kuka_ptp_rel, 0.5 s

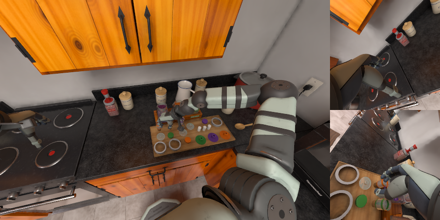R joints 124 59 45 120 32 1 -77, 462 -198 133, 0 0 -100, 71 71 0, 29, tips 13 18 104, 20 60 105, 5 60 105, -9 33 56. L joints 170 35 31 119 48 -16 -18, 472 230 351, 0 0 -100, -100 0 0, 81, tips 13 10 103, 18 -89 104, 3 -89 105, -11 -90 102. Torso joints 826. Base. Camera 126 -35 669, 62 -29 -73, -43 -90 0

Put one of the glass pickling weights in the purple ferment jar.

R: PTP_REL {A1 -12.52, A2 -7.66, A3 0.03, A4 -11.59, A5 -9.99, A6 -9.70, A7 -17.90}
R: GRIP(29.9)
R: SET_thumb({thumb_x -0.5, thumb_y -7.9, thumb_z 2.4})
R: SET_index({index_x 0.0, index_y 4.0, index_z 1.5})
R: SET_middle({middle_x 0.0, middle_y 4.3, middle_z 1.9})
R: SET_ring({ring_x 0.0, ring_y 1.0, ring_z 1.0})
L: PTP_REL {A1 0.07, A2 0.03, A3 0.02, A4 0.17, A5 0.02, A6 0.07, A7 0.09}
